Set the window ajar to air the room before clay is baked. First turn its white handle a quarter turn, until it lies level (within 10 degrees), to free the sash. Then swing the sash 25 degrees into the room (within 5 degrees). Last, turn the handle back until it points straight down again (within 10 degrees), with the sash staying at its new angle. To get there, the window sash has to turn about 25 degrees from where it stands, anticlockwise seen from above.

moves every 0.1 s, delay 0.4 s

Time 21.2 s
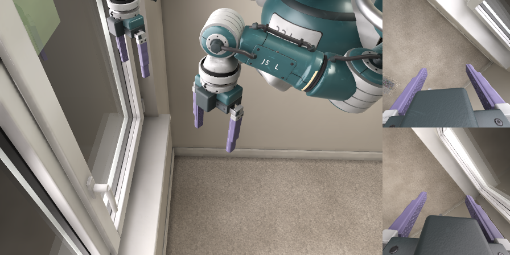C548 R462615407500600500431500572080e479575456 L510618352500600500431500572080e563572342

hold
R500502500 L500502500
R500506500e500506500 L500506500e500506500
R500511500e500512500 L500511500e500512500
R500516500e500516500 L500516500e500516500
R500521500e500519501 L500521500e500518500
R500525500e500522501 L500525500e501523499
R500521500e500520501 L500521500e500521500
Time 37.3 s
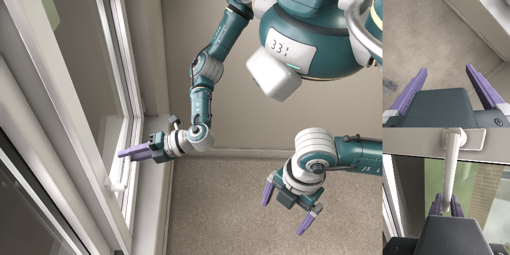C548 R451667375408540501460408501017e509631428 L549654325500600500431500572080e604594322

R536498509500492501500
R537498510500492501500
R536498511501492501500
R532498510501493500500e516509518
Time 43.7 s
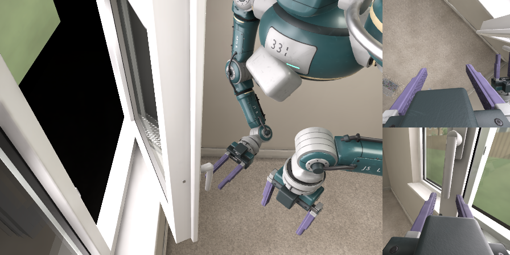C548 R515690371431509429428497569040e538646448 L548653325500600500431500572080e604594322

R501500502
hold
hold
hold
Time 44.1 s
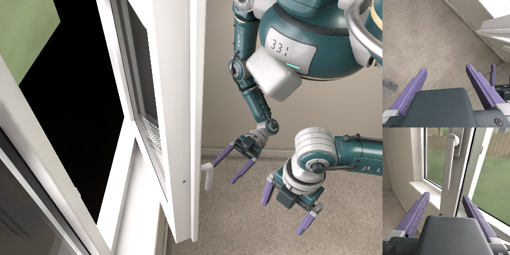C548 R521691377431509429428497569072e541646453 L548653325500600500431500572080e604594322

hold
hold
hold
hold
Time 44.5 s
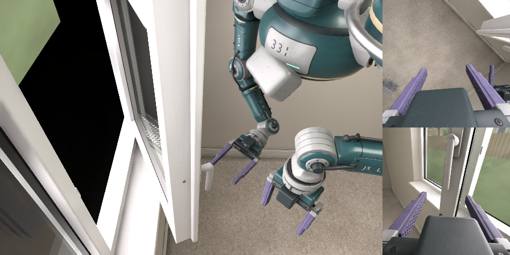C548 R521691377431509429428497569080e541646453 L548653325500600500431500572080e604594322

hold
hold
hold
hold
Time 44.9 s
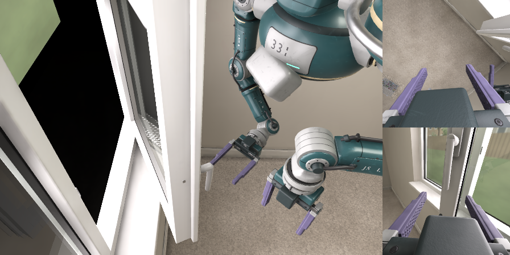C548 R521691377431509429428497569080e541646453 L548653325500600500431500572080e604594322

done
